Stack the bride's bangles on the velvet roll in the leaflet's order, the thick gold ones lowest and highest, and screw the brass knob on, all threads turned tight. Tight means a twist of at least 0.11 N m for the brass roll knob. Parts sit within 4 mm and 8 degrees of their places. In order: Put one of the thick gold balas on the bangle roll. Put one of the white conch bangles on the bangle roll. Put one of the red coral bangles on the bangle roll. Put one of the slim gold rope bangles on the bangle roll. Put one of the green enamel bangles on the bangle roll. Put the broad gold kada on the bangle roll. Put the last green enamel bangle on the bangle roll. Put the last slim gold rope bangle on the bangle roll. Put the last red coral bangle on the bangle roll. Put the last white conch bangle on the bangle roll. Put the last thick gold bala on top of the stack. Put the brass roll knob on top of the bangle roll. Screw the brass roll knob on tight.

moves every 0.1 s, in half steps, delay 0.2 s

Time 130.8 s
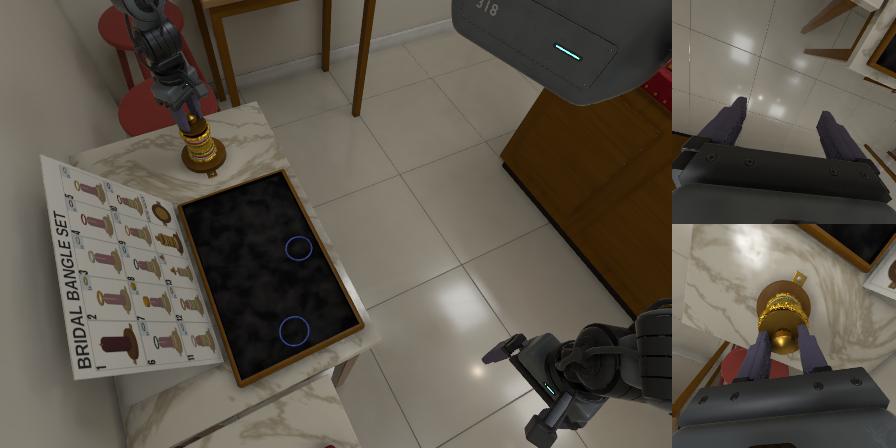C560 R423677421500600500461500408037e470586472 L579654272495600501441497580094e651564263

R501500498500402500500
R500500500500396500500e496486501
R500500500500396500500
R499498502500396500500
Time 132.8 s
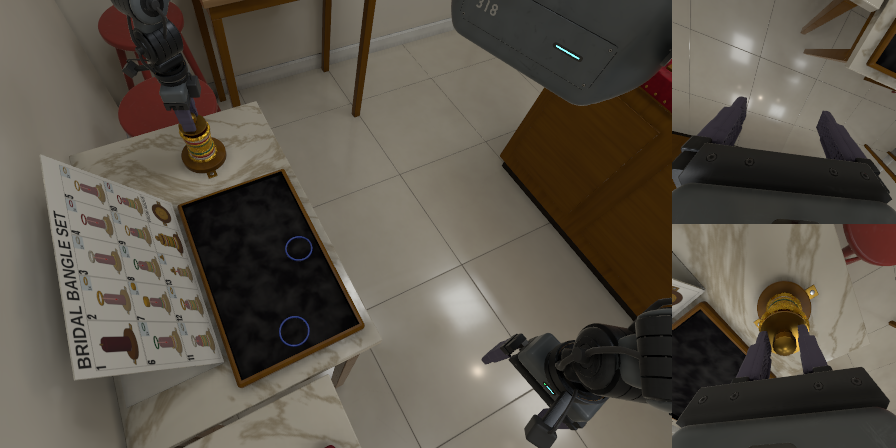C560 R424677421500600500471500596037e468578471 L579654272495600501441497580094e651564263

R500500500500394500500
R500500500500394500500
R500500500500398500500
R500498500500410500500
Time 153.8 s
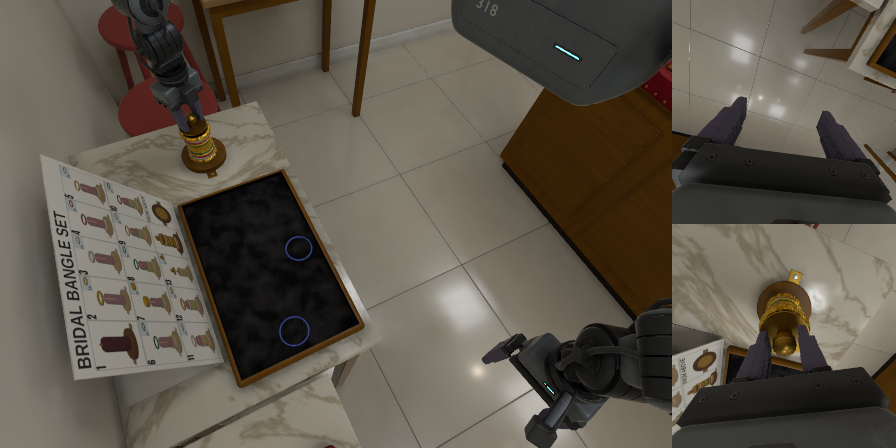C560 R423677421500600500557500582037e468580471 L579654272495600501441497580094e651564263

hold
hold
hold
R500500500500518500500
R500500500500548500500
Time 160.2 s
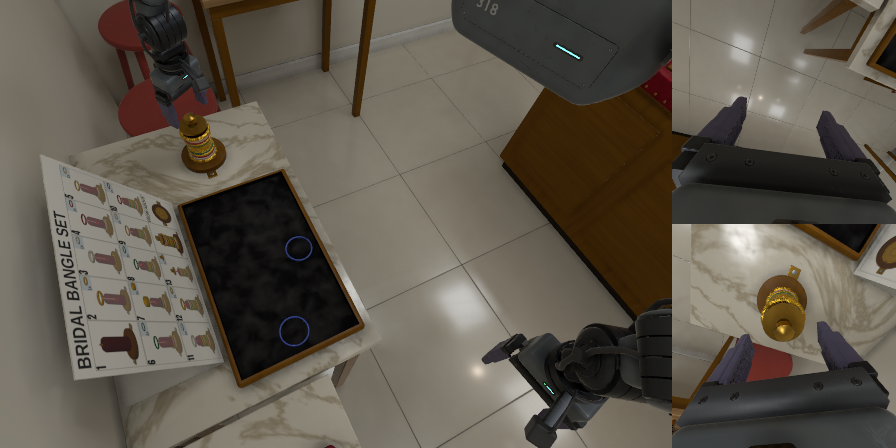C560 R425667421490599501454496411092e472581478 L579654272495600501441497580094e651564263

R532482504503472519500
R534486503503472519500
R536488503503472519500
R538490506501474519500
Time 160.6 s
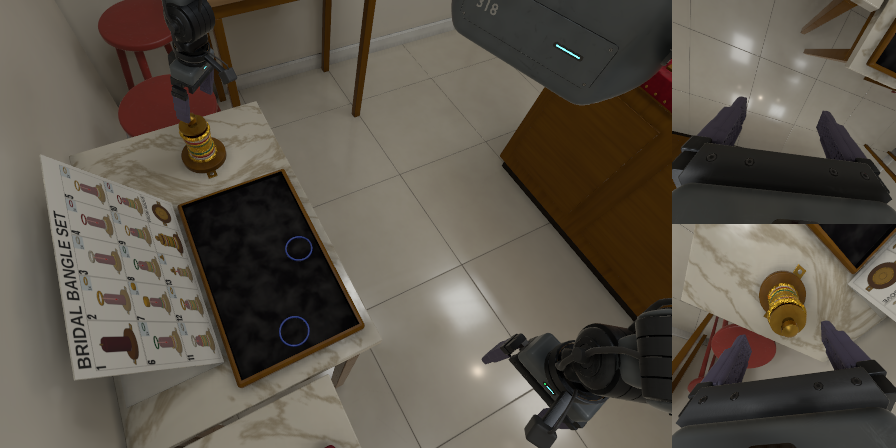C560 R431663422474597500475493403094e475572486 L579654272495600501441497580094e651564263

R536490505502478517500
R532490504501484513500
R525492500500488508500
R512496501
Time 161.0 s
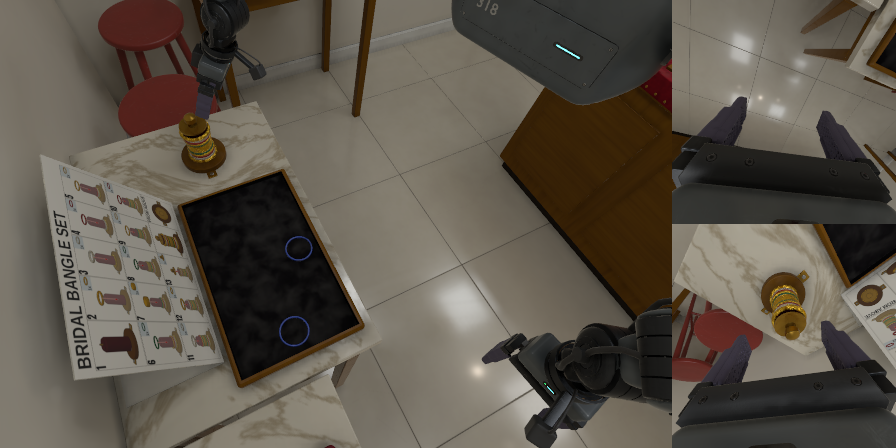C560 R439660423463593496492493401094e479562491 L579654272495600501441497580094e651564263

R504500501
hold
hold
hold
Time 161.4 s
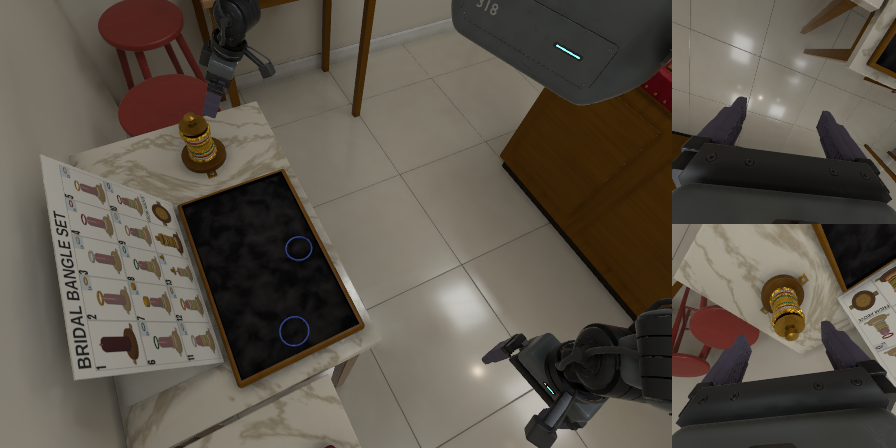C560 R441660423461592495495493400094e479560492 L579654272495600501441497580094e651564263

hold
hold
hold
hold
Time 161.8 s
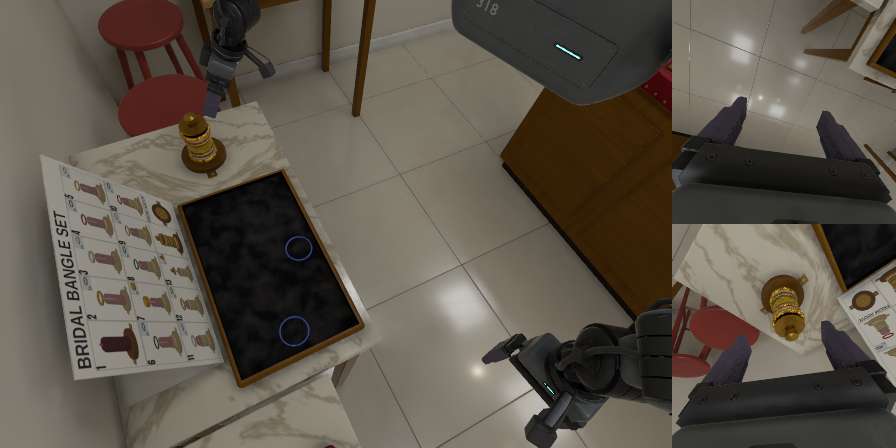C560 R441660423461592495495493400094e479560492 L579654272495600501441497580094e651564263

hold
hold
hold
hold
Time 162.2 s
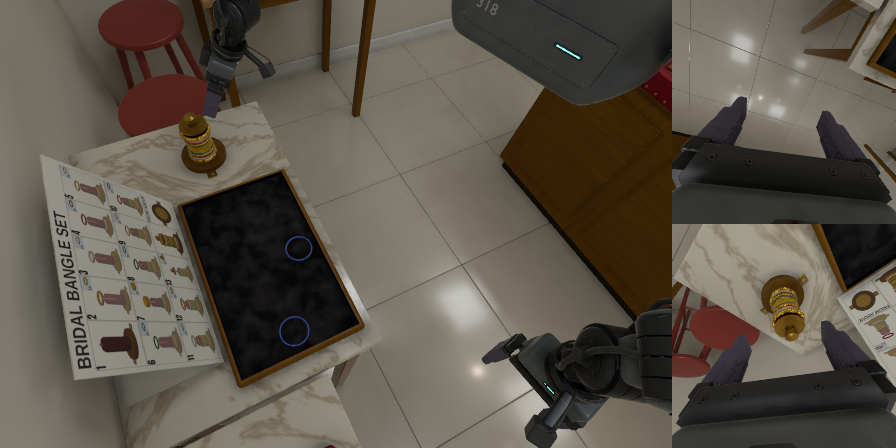C560 R441660423461592495495493400094e479560492 L579654272495600501441497580094e651564263

done
